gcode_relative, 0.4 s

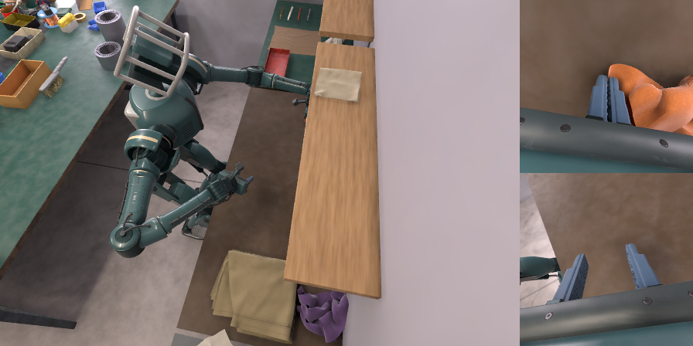R 372 -171 961, 26 72 -64, 94 -34 0, 50. L 616 314 793, 3 2 -100, 18 98 2, 2. Base. Camera 531 -738 1929, -9 52 -85, 99 17 0

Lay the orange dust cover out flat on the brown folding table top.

T1 G91 G1 X-1.1 Y10.7 Z1.1 A2.2 B-0.8 C0.5 S50.1
T2 G91 G1 X-32.9 Y-10.0 Z31.1 A-4.2 B-7.2 C1.4 S3.9
